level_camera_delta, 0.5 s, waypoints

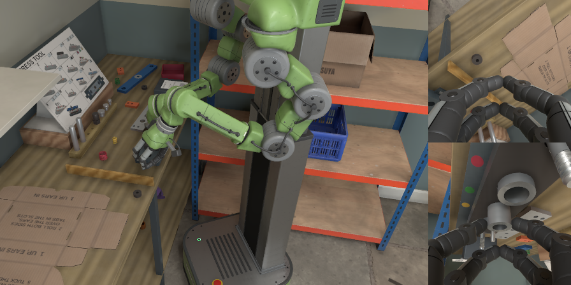R -200 902 1283, -16 73 66, -97 0 -24, 26, tips 18 -21 146, 18 21 147, -18 6 146, -18 -6 146. L -194 792 910, -48 88 0, -63 -34 -70, 0, tips 18 10 146, 18 -3 146, -18 -6 146, -18 7 146. Base. Camera 985, 2 62 79, 100 -3 0

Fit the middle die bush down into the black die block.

R500500500500500501511t500495500i500505500m500491496r500508496 L499500501t500498500i500503498m500504498r500496498 B500500500
